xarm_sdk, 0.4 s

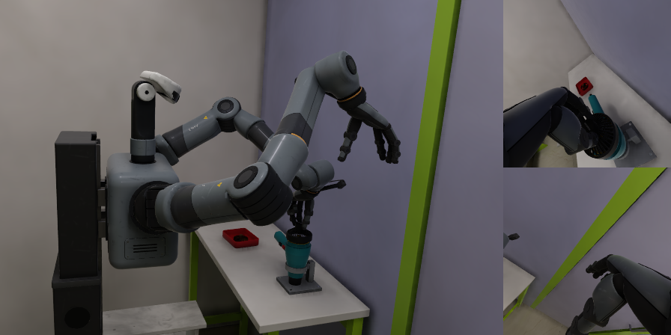R 540 -276 524, 0 0 -100, 100 0 0, 96, tips 17 -13 122, 29 106 123, 6 107 125, -18 107 121. L 563 87 226, 1 0 -100, 12 -99 0, 23, tips 17 -26 123, 25 -66 125, 6 -67 125, -14 -43 56. Base. Camera -50 -1192 717, 31 92 -22, 95 -31 6
right.set_servo_cartesian([539.6, -276.4, 524.0, -180.0, 0.0, 90.0])
right.set_gripper_position(850)
right.move_thumb(16.8, -12.7, 121.9)
right.move_index(29.1, 106.0, 123.5)
right.move_middle(5.6, 107.0, 124.6)
right.move_ring(-18.0, 106.8, 121.1)
left.set_servo_cartesian([562.7, 86.9, 226.4, -179.9, -0.4, 6.8])
left.set_gripper_position(207)
left.move_thumb(17.4, -26.4, 123.5)
left.move_index(25.2, -65.9, 124.8)
left.move_middle(5.6, -66.8, 124.9)
left.move_ring(-13.6, -42.9, 56.3)
base.move(0.0, 0.0, 0.0)

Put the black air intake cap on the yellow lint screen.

right.set_servo_cartesian([539.8, -276.2, 524.0, -180.0, 0.0, 90.0])
left.set_servo_cartesian([563.6, 87.7, 209.9, -179.9, -0.4, 6.8])
left.set_gripper_position(77)
left.move_thumb(19.6, -42.5, 119.4)
left.move_index(24.3, -57.6, 122.7)
left.move_middle(5.6, -58.7, 121.6)
left.move_ring(-13.5, -43.2, 56.4)
